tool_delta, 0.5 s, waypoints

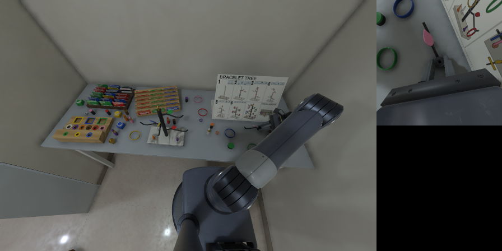R 489 724 443, -59 80 11, 19 1 98, 25. Base. Camera 742, 0 84 54, 100 0 0

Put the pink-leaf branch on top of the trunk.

R516499479499500499491 B500500500
